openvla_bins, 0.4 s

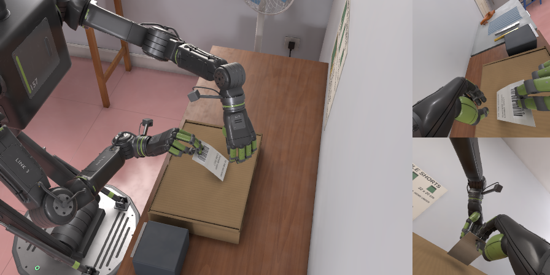R -23 38 1202, 90 42 6, 32 -57 -76, 0, tips 16 43 122, 23 54 124, 7 55 124, -10 43 56, -22 42 51. L 72 48 1195, -1 64 77, -27 -74 61, 11, tips 16 -34 124, 21 -60 126, 4 -60 125, -13 -60 122, -28 -62 109. Base. Camera 1041, 0 -68 -73

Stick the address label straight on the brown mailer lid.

130 129 128 128 128 128 1 128 128 128 128 128 128 128 128 128 128 128 128 128 128 128 128 128 128 128 128 128 28 128 128 128 128 128 128 128 128 128 128 128 128 128 128 128 128 128 128
